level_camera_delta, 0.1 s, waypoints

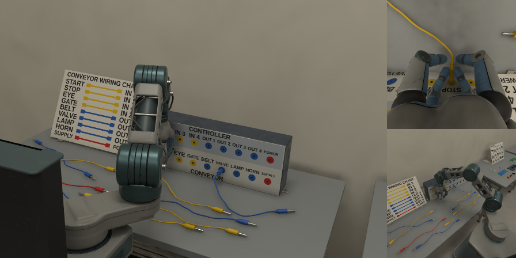R -96 762 1526, 0 100 0, -37 0 93, 27, tips 0 -26 158, 27 0 158, 0 20 160, -18 0 159. Base. Camera 1625, 2 38 92, 100 -5 0

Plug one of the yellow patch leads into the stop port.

R504500507500500500485t500500500i500500500m500486493r514500493 B500500500
